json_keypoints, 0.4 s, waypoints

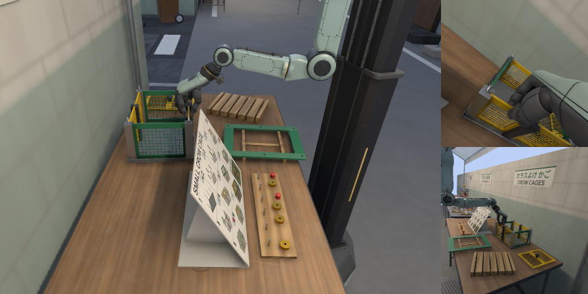R 532 -142 167, 5 -2 -100, 97 -24 5, 0, tips 19 43 148, 29 62 150, 8 64 150, -13 51 67. Base. Camera 722 952 737, -24 -80 -55, -96 27 3
{"arm": {"points": [526.5, -139.7, 287.2, 522.5, -139.2, 166.9, 542.3, -144.1, 167.9], "thumb": [18.7, 43.5, 148.2], "index": [29.0, 62.4, 150.3], "middle": [8.4, 63.7, 149.8], "ring": [-13.4, 51.3, 67.2]}, "base": [0.0, 0.0, 0.000]}

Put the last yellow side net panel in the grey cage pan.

{"arm": {"points": [526.6, -139.7, 288.1, 521.4, -139.1, 167.7, 543.3, -144.5, 168.9], "thumb": [18.7, 42.5, 148.2], "index": [29.0, 63.3, 150.3], "middle": [8.4, 64.7, 149.8], "ring": [-13.4, 50.5, 67.7]}, "base": [-0.2, 0.0, 0.000]}
